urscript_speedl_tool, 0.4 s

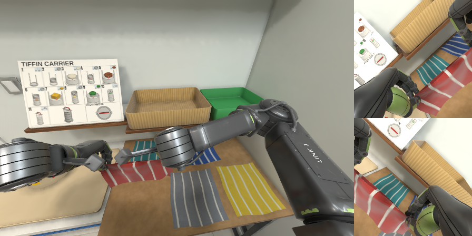R -52 357 276, -3 99 11, -26 -11 96, 0, tips 15 31 123, 23 43 123, 6 42 123, -10 43 56, -22 42 51. L -244 359 242, 0 99 11, 0 11 -99, 0, tips 18 -37 122, 23 -52 123, 6 -45 124, -10 -43 56, -22 -42 51. Base. Head -9 34. Camera 1454, 0 57 82, 100 0 0

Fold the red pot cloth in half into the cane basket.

speedl(in_tool([-0.059, 0.013, -0.087, -0.11, 0.00, 0.00]), a=5) # right
rq_move(254) # right
set_thumb([0.000, 0.000, 0.000]) # right
set_index([0.000, 0.000, 0.000]) # right
set_middle([0.000, 0.000, 0.000]) # right
set_ring([0.000, 0.000, 0.000]) # right
set_little([0.000, 0.000, 0.000]) # right
speedl(in_tool([0.051, -0.034, -0.083, 0.11, -0.01, 0.00]), a=5) # left
rq_move(255) # left
set_thumb([0.000, 0.000, 0.000]) # left
set_index([0.000, 0.000, 0.000]) # left
set_middle([0.000, 0.000, 0.000]) # left
set_ring([0.000, 0.000, 0.000]) # left
set_little([0.000, 0.000, 0.000]) # left
set_base([0.000, 0.000, 0.000])
set_head([0.00, 0.00])
